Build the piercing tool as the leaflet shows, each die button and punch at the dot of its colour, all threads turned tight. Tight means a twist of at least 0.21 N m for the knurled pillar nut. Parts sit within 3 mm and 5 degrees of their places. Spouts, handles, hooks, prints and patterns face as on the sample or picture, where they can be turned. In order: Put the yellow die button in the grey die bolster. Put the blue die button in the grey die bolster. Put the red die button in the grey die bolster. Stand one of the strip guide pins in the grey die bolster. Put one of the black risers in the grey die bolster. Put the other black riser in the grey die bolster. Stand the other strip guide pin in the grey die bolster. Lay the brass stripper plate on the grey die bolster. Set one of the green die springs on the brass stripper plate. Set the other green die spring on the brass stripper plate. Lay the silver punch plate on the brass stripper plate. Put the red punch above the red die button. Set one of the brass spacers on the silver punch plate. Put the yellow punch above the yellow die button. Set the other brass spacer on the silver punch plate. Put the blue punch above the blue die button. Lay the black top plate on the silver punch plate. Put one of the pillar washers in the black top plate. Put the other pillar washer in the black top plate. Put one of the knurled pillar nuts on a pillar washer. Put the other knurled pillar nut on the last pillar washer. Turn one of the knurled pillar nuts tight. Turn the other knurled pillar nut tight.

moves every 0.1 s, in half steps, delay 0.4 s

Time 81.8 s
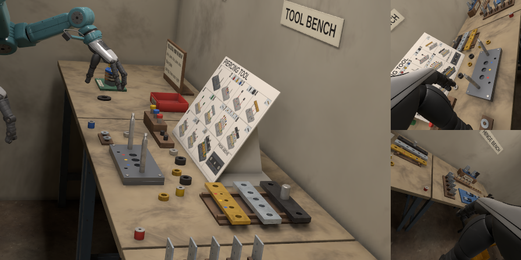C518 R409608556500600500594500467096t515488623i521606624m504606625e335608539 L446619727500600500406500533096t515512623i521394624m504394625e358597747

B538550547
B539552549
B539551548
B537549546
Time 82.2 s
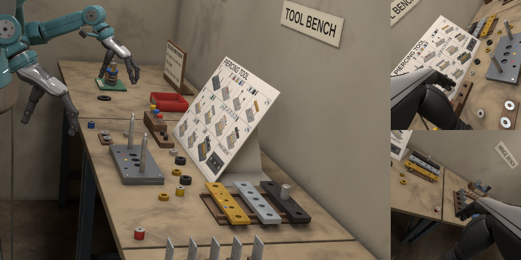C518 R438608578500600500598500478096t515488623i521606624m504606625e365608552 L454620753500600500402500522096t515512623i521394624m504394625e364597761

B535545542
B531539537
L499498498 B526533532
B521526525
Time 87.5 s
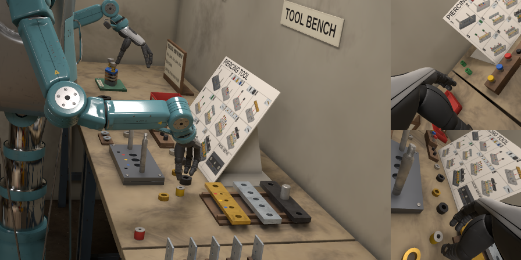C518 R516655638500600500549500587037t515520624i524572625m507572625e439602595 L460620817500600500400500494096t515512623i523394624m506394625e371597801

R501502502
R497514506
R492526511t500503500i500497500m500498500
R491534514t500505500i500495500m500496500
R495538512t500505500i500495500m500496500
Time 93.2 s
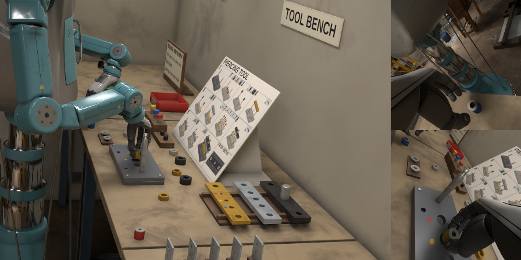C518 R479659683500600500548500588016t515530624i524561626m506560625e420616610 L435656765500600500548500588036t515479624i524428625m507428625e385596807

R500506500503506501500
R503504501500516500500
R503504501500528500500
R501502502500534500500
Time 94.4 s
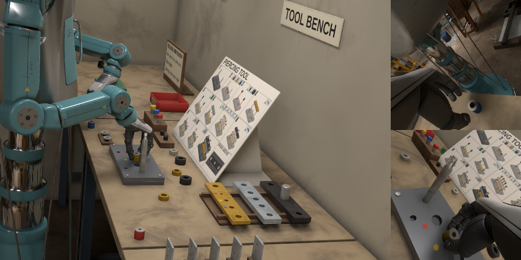C518 R479661683500600504580498560016t513529624i524560625m507560625e407619618 L435656765500600500548500588036t515479624i524428625m507428625e385596807

R500502500500508500500t505512497i498494498m499494498
hold
R499502498
Rt504509497i499495498m500496498 L500502500
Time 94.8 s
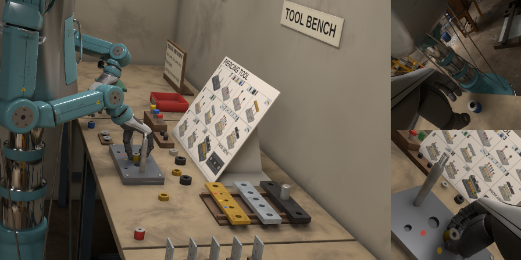C518 R479662683501600504593498538016t512530624i524559625m507561625e403620622 L435656765500600500548500588036t515479624i524428625m507428625e385596807

Rt501503499i500498499m500499499e505500493 L494514501
R500500500t500499500i501500500m500501500e511500487 L487528500t500498500i500503500m500502500
R500498500t500498500i500501500m500501500e513498486 L485536501t500495500i500505500m500505500
R500494500t500498500i499502500m500502500e516498487 L488536502i500505500
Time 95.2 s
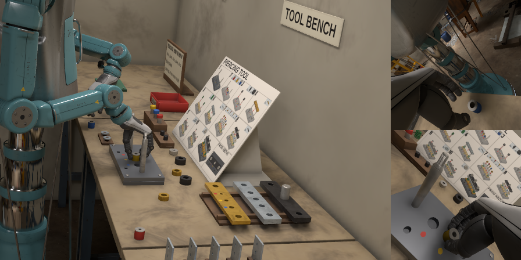C518 R479662683501600504593498536016t513530624i524560625m506561626e402620623 L435656765500600500548500588036t515479624i524428625m507428625e385596807

R501480502496500500500t500498500i499502500m500502500e524498490 L491532500t500496500i500505500m500505500
R499466503492500502500t500497500i500503500m500504500e524500499 L496526500t500496500i500505500m500505500
R488470499494500501500i500503500 L500516500i500505500m500505500
R478484493t501499500i500503500m500503500 Lt500496500i500505500m500505500
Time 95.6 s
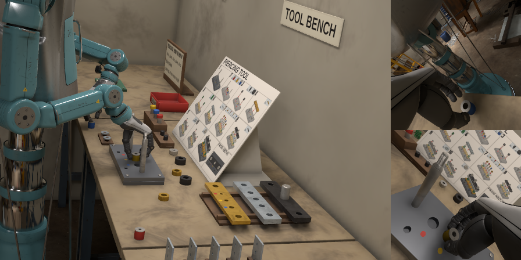C518 R479661683501600504593498536020t513528624i525562625m507563626e404620621 L432662765500600500548500588029t515476624i524431625m506431625e383597805

R477498492t502500500 Lt500496500i500505500m500505500
R483504493t502501500i500502500e476500501 Lt500498499i500501499m500501499
R491508496e480500506 Lt500493498i499503499m500502499
R497510499 Lt501487496i499505498m500504498
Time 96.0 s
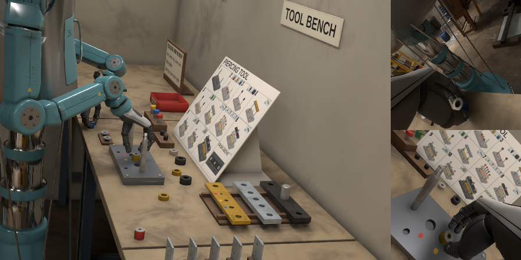C518 R477656682500600500593500536026t513525624i524565625m507567626e407620620 L432667765500600500548500588020t516472624i524437626m506437625e383598804

R500512500
R500512500 Lt501487497i499507498m499506498
R499516498
R498520496i499501501 Lt500489497
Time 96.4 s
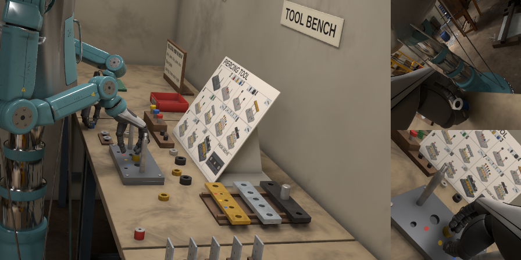C518 R474657681500600500593500536027t514526624i524567625m507568626e402619619 L432667765500600500548500588018t516471624i524438625m507438625e383598804

R495524496
R494526494i499502501
R492526493i500502501
R491528491m500502501
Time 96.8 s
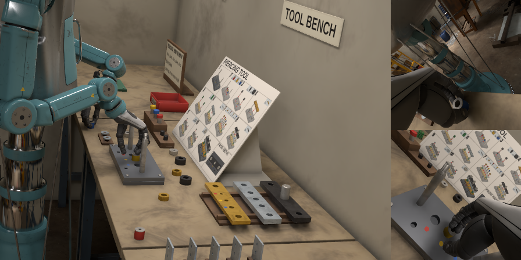C518 R475658682501600501593498536025t515526624i524566625m507567625e402619619 L431667765500600500548500588016t516470624i524439625m506438625e383598804

hold
hold
R494524492
Ri501502501m500501501
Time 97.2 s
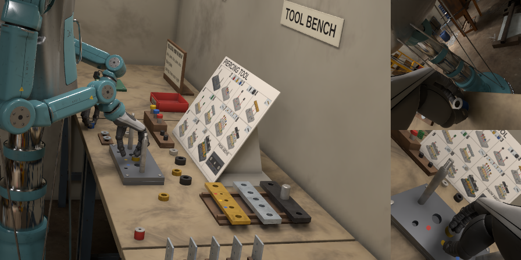C518 R474659681502600501593497536026t515526624i523567625m507567625e401619619 L432667765500600500548500588016t516470624i524439625m506439625e383598804

R494522492 L501496497
R494516492 L506480490500496500500
R494508494m499501501 L517460480500490500500
R495496496m499501501 L527446465500478500500
R494484494t501497500i500503500m499504501 L535438454500470500500
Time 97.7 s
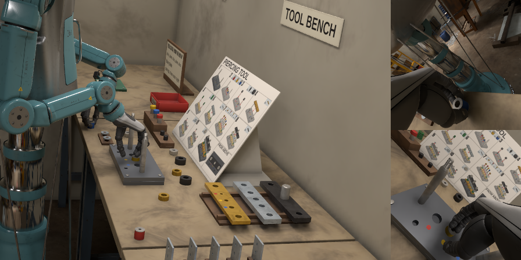C518 R474660681503600502593496536026t515526624i524567625m507567625e400619618 L431667765500600500548500588016t516470624i524439625m506439625e383598804

R485472488t501495500i499504500m500504500 L537436446498464501500
R470468473i499503499m501503499 L538440444498462501500e509524475
R465472446500498500500i500501499 L540444443500462500500e514528470
R469476421500496500500t500499500 L542446442500462500500e522530468
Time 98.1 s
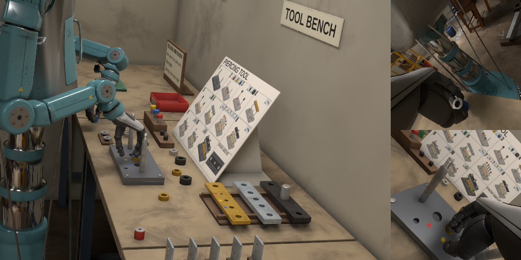C518 R473659680501600500593499536028t515526624i524570626m506569626e400619618 L436658760500600500538500593016t516470624i524439625m506438625e383598804

R479484405500494500500 L542448439500462500500e529532464
R489492397 L544452438500462500500e535534459
R497498395499496503500 L546454437500462500500e540534452
R504502396499494503500 L547458434498462501500
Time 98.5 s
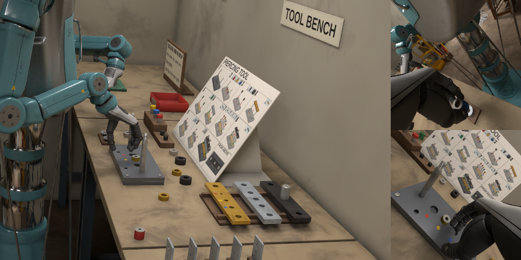C518 R467652672501600500593499537036t515521624i524573625m507572625e396617612 L444645748500600500511500599016t516470624i524439625m506438625e385603799

R508504396500494500500 L548462432498462501500
R510506395500496500500 L548466432499462498500
R513508396500496500500 L549470431499462498500
R518508398500496500500 L550474428500462500500e548522420
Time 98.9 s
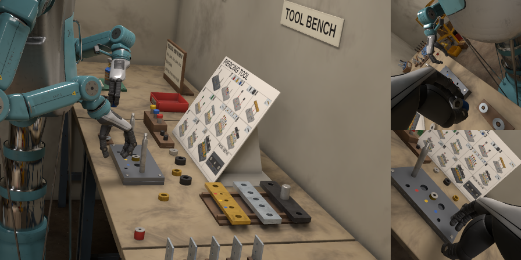C518 R466651650500600500591500541036t515521624i524573625m507572625e392607591 L454635735500600501483499599016t515470624i524439625m506438625e393610791

R520508397500496500500 L552482427500462500500e546516421
R523510397500496500500 L552488427500462500500e552504445
R524510399498496501500 L550498428499466498500e561492474
R526508405498496501500 L547508434499470498500e560486489
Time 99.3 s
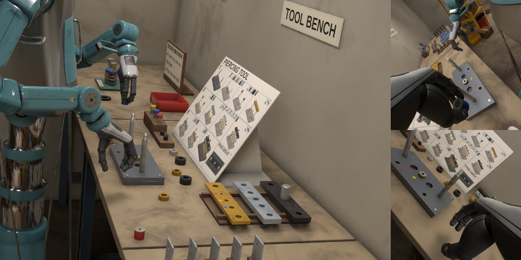C518 R468652628500600500590500544036t515521624i524573625m507572625e393590572 L465628720500600500456500590016t515470624i524439625m506438625e404616778

R527508418500496500500 L536512452499482498500e546486496
R524506431500496500500 L523512470e530488500
R521506437500496500500 L513510482e521492505
R519504442 L508508489e514494504
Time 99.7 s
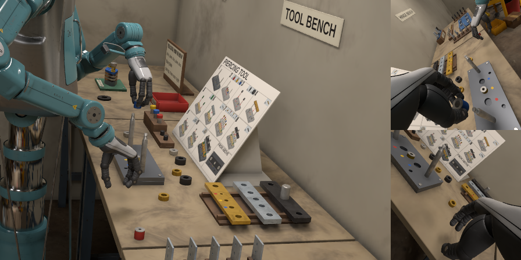C518 R474654606500600500588500547036t515521624i524573625m507572625e400571561 L476626705500600500434500575016t515470624i524439625m506438625e417617766

R522504448499500498500
R520504453500498500500
R519504454500496500500
R527504445
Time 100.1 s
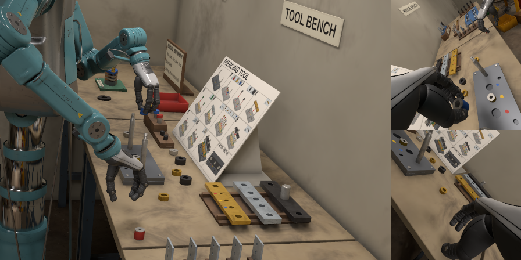C518 R479655591500600500587500550036t515521624i524573625m507572625e411558558 L481629698500600500430500572016t515470624i524439625m506438625e425614765

R537504433500498500500
R536502440500498500500
R529502457
R517502477
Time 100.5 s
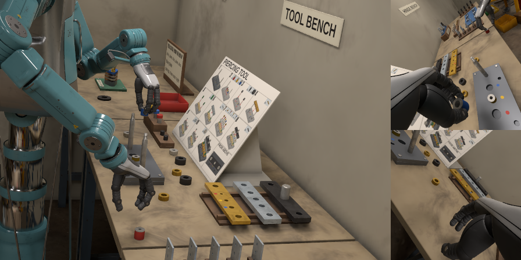C518 R484656581500600500586500551036t515521624i524573625m507572625e412560558 L481629698500600500430500572016t515470624i524439625m506438625e425614765

hold
hold
hold
Lt500489497i498507498m501506497
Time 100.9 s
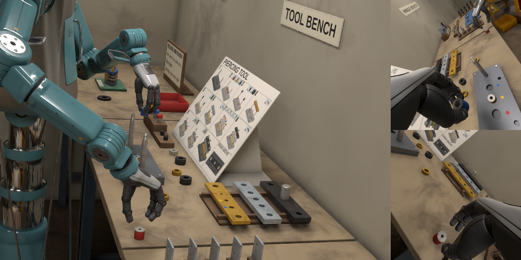C518 R491656570500600500586500552036t515521624i524573625m507572625e412570561 L481629698500600500430500572016t515470624i524439625m506438625e425614765

L500498500e517488520
Le540470546
Le552456560
Le556450559
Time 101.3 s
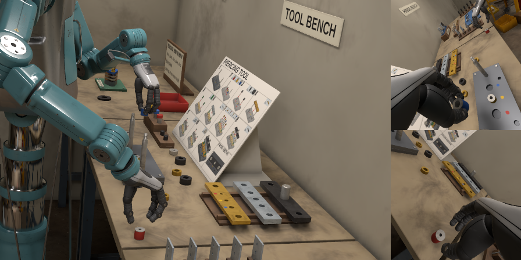C518 R492656569500600500586500552036t515521624i524573625m507572625e412571561 L481629698500600500430500572016t515470624i524439625m506438625e425614765

Le555444552
Le554440546
L500500500e552436538
Le551434532
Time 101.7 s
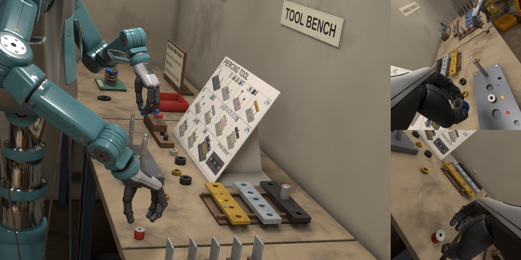C518 R492656569500600500586500552036t515521624i524573625m507572625e412571561 L481629698501600500430500572016t515470624i523439625m507439625e432609773

L500500500e548432527
L500500500499500503500e544432520
Le543430513
Le532446508
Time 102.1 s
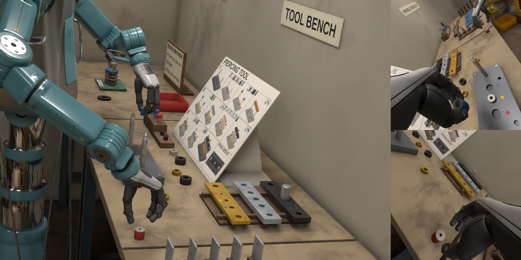C518 R492656569500600500586500552036t515521624i524573625m507572625e412571561 L481629698501600500430500572016t515470624i523439625m507439625e443596783

hold
hold
L498500501
hold
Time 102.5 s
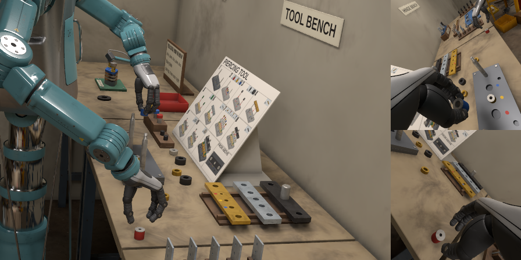C518 R492656569500600500586500552036t515521624i524573625m507572625e412571561 L481629698500600500430500571016t515470624i523439625m507439625e453581788

L499500498
R501500497 L501510484500496500500
L500526466500492500500
L500542448500486500500
L498556436500480500500
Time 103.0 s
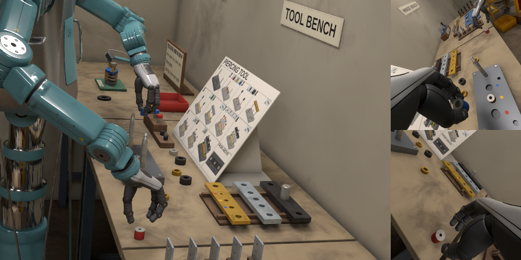C518 R492656569500600500586500552036t515521624i524573625m507572625e412571561 L481629698500600500430500571016t515470624i523439625m507439625e454578788

L497566431500476500500e494552417
L500572432499474498500e487550416
L500574441499476498500e479546423
L499572451500480500500e476542433
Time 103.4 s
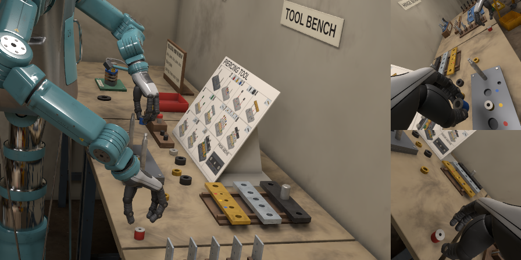C518 R492656569500600500586500552036t515521624i524573625m507572625e412571561 L481636690499600500425499566016t515470624i523439625m507439625e455584781

L498558467500488500500e480530454
L499542485e485518476
L500522496499498498500e493508490
L500508500
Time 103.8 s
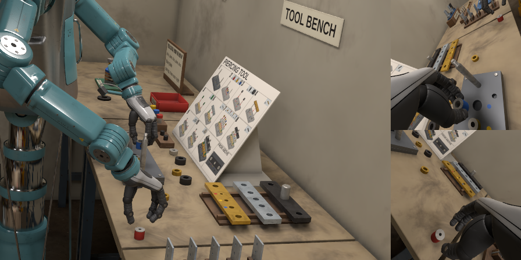C518 R492656569500600500586500552036t515521624i524573625m507572625e412571561 L481651676499600500414499551016t515470624i523439625m507439625e453594764

hold
L500500500
hold
L500504500
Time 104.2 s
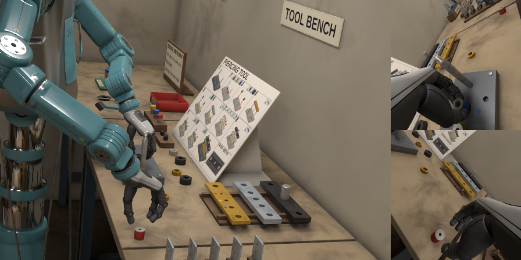C518 R492656569500600500586500552036t515521624i524573625m507572625e412571561 L481659673500600500412500548016t515470624i523439625m507439625e450599757

L500508500
L500508500500498500500
L502506499500496500500
L503504501500486500500
L503504501500474500500
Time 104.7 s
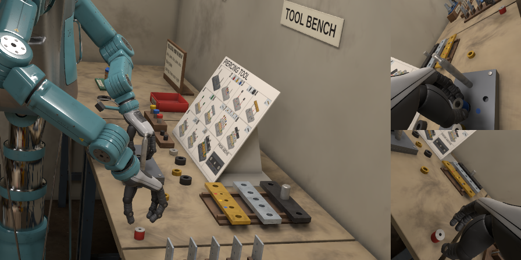C518 R492656569500600500586500552036t515521624i524573625m507572625e412571561 L481659673500600500412500548016t515470624i523439625m507439625e450599757

L502502499500466500500
L502502499500462500500
L503502501502462499500
L500502500502464499500e487510466
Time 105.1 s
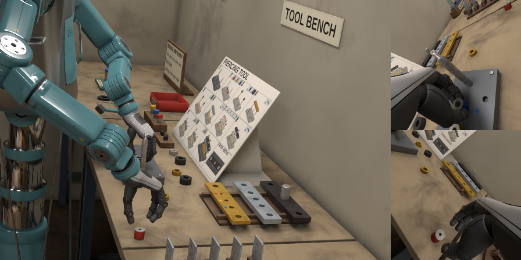C518 R492656569500600500586500552036t515521624i524573625m507572625e412571561 L482661673500600500409500541016t515470624i523439625m507439625e449600756

L499504498500464500500
L497504499500462500500
L498504501500462500500
L498504501500464500500
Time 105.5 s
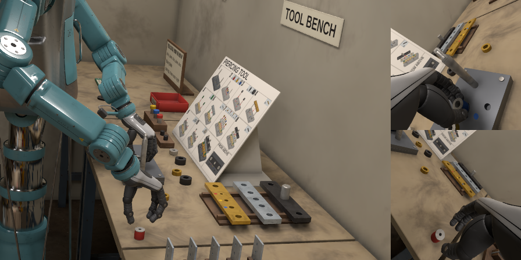C518 R492656569500600500586500552036t515521624i524573625m507572625e412571561 L482661673500600500401500515016t515470624i523439625m507439625e445604750

L498502501502476499500
L500502500t502488497i499506498m499506498
L500502500
hold
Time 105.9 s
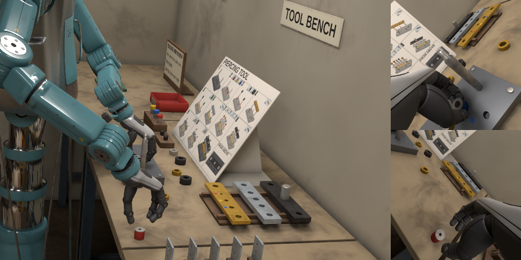C518 R492656569500600500586500552036t515521624i524573625m507572625e412571561 L482662673500600499401500487016t514470624i523440625m507438625e441606743

R501502502 Lt502490498i499504499m500505499
R499512507 Lt501496499i500502499m500502499
R499524512t500502500i500499500m500498500 L500500500t500501500i500499500m500499500
R500532513t500504500i500496500m500495500 Lt500501500i500499500
R501536511t500504500 L500496500t500502500i500498500m500498500
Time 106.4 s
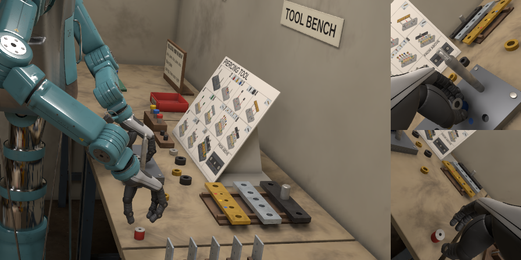C518 R492656569500600500586500552036t515521624i524573625m507572625e412571561 L482662673500600500402500480016t514470624i524440625m506438625e440606739

R499534507t500504500i500496500m500495500 L500480500t500502500i500498500m500498500
R499526503t500503500i500496500m500495500 L500466500t500503500i500498500m500497500e514490506
R500514500t500503500i500496500m500495500 L490470498t500501500m500498500
Rt500503500i500496500m500495500 L478484498i500497500
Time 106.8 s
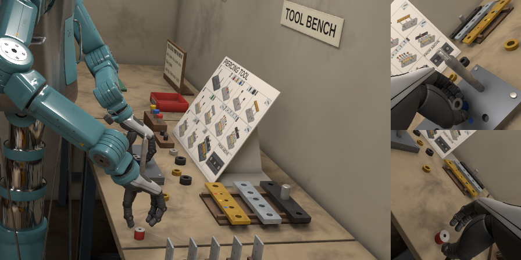C518 R492661571500600500586500552033t515523624i524571625m507570625e412575563 L482662673500600500402500480019t514472624i524438625m506437625e440606739

R500502500t500504500i500496500m500495500 L475498495t501500500m500499500
Ri500496500m500495500 L481504494
Rt499499500i500496500m500500499 L489508497i500499500
R500500500m500501499 L496510500t501500500
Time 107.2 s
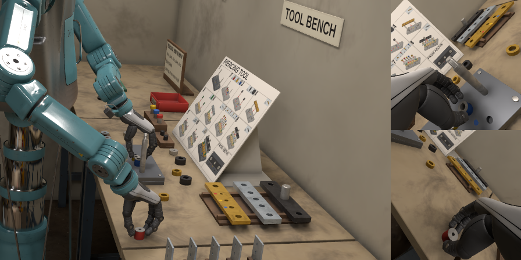C518 R492666572500600500586500552023t516527624i524566625m507564625e413580565 L481656673500600500402500480024t514474624i524436625m506434625e442605740

Rt500506499i499499500m500497499 L500512500
Rt501512497i499498499m499494498 L500512500
L498516501i500499500
Ri499496498m500494498 L499520503m500498501
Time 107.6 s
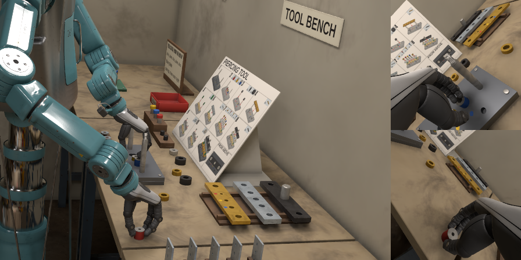C518 R492666572500600500586500552019t516528625i524562625m507561626e413580565 L477657672500600500402500480026t514474624i524433625m507433625e440606739

Rt501509498 L497522504i500498500
Rm500494498 L495526507i500497501
L493528508i500496501m500496502
L493528508m500496502
